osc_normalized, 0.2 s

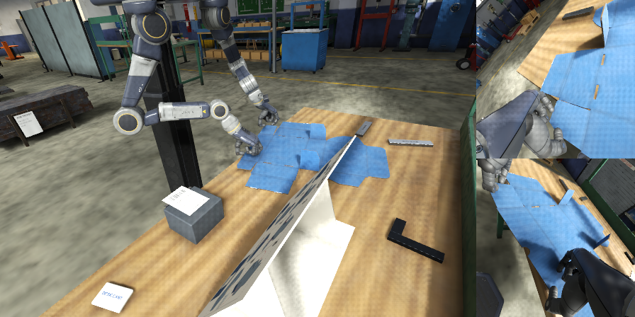R 310 -86 0, -8 -3 -100, 92 39 -9, 17, tips 17 25 106, 17 69 107, 6 43 74, -10 40 66, -22 39 60. L 312 177 12, -10 -11 -99, -63 -77 15, 20, tips 17 -24 107, 16 -74 109, 6 -44 74, -10 -40 66, -21 -39 60. Base. Camera 639 -868 521, -37 77 -53, 92 39 -8

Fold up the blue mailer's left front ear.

[0.000, 0.000, 0.000, 0.000, 0.000, 0.000, 0.62, 0.000, 0.000, 0.000, 0.000, 0.000, 0.000, 0.000, 0.000, 0.000, 0.000, 0.000, 0.000, 0.000, 0.000, 0.000, -0.004, -0.027, 0.089, 0.043, -0.034, -0.053, 0.67, 0.000, 0.000, 0.000, -0.001, 0.011, -0.008, 0.000, 0.000, 0.000, 0.000, 0.000, 0.000, 0.000, 0.000, 0.000, 0.000, 0.000, 0.000]
